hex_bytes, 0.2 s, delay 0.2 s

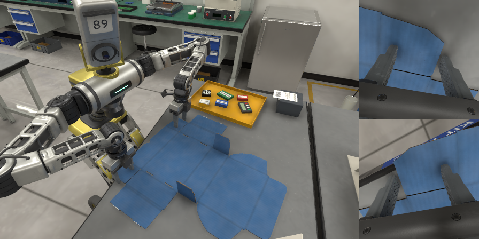R -203 688 517, 3 100 4, 56 -5 83, 60. L 7 688 824, -3 100 -4, 57 5 82, 60. Base. Camera 702, 0 64 77, 100 -1 0

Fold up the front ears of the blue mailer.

7FD82A72A6CF7F98067537FF7E172A93D8087FA757800800800
